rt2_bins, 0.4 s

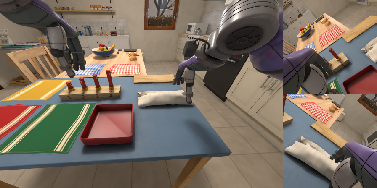R 528 -168 143, 1 0 -100, 100 2 1, 96, tips 15 -12 123, 21 106 124, 4 106 125, -12 107 121. L 493 158 243, 0 0 -100, -100 -1 0, 30, tips 15 -24 124, 21 -69 125, 4 -70 125, -13 -70 122. Base. Camera 234 -5 335, 82 -4 -57, -5 -100 0

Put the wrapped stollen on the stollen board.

0 128 128 128 128 128 128 0 128 128 128 128 128 128 128 128 128 128 128 128 128 128 128 128 128 128 173 128 128 128 128 128 128 128 128 128 128 128 128 204 144 129
